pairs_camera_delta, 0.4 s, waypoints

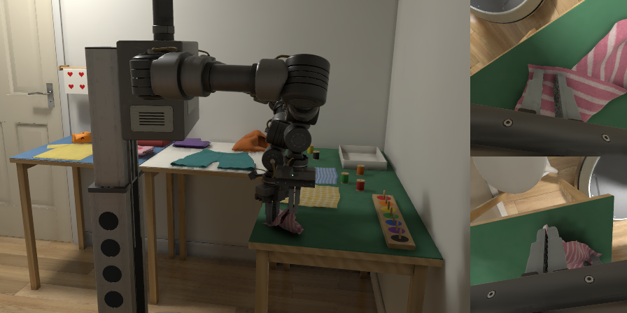R 168 149 1266, -1 97 25, -98 -6 17, 2. L 121 205 1447, -1 97 25, 82 -13 55, 16. Base. Camera 1332, 1 -97 -25

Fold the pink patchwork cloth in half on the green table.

R: position x=+0 y=+1 z=+0 rotation rx=+0.0 ry=+0.4 rz=-0.3 grip=-2 | L: position x=+4 y=+1 z=+4 rotation rx=+0.1 ry=+0.1 rz=+0.5 grip=-10 | base forward=+0 left=+0 turn_left=+0.0
